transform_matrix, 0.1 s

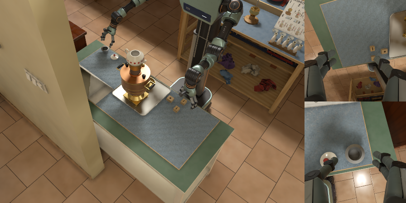R 454 -609 108, 46 -12 -88, -13 -99 7, 84, tips 0 -51 146, 12 51 147, -12 50 147. L 659 331 313, 1 1 -100, -27 -96 -1, 92, tips 0 55 145, 12 -55 146, -12 -54 147. Base. Camera 1623 793 1664, -48 -37 -80, -64 77 4
right matrix: 0.879 -0.135 0.457 0.454 -0.089 -0.989 -0.121 -0.609 0.468 0.066 -0.881 0.108; gripper: 0.084; thumb: 0.000 -0.051 0.146; index: 0.012 0.051 0.147; middle: -0.012 0.050 0.147
left matrix: 0.963 -0.269 0.008 0.659 -0.269 -0.963 0.006 0.331 0.006 -0.008 -1.000 0.313; gripper: 0.092; thumb: 0.000 0.055 0.145; index: 0.012 -0.055 0.146; middle: -0.012 -0.054 0.147
base: 0.000 0.000 0.000

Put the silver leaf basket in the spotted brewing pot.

right matrix: 0.882 -0.143 0.449 0.468 -0.096 -0.987 -0.128 -0.611 0.461 0.070 -0.885 0.080; gripper: 0.085; index: 0.012 0.050 0.146
left matrix: 0.963 -0.269 0.008 0.660 -0.269 -0.963 0.005 0.331 0.007 -0.007 -1.000 0.313; thumb: 0.000 0.056 0.145; middle: -0.012 -0.055 0.147
